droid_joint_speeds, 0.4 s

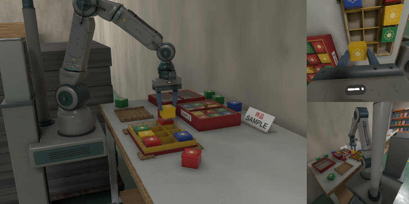R joints 34 11 8 118 -2 51 -114, 421 -180 112, 0 0 -100, -100 1 0, 53. Torso joints 409. Base. Camera 21 -1240 453, 29 92 -27, 95 -31 -3

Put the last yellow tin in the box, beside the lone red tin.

[0.07, 0.08, -0.05, -0.04, -0.01, -0.05, -0.10, 0.57, 0.000, 0.000, 0.000, 0.000]
